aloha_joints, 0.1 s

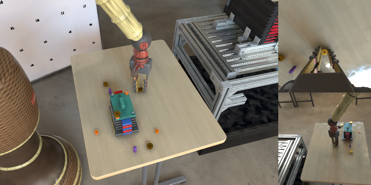R joints -3 44 35 68 0 32 -57, 678 37 723, 1 -1 -100, 87 -49 1, 24. Torso joints 238. Camera 512 -713 1538, 14 66 -74, 98 -20 1
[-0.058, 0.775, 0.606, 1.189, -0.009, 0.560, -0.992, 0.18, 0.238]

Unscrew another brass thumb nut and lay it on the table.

[-0.058, 0.776, 0.607, 1.189, -0.009, 0.559, -0.992, 0.28, 0.238]
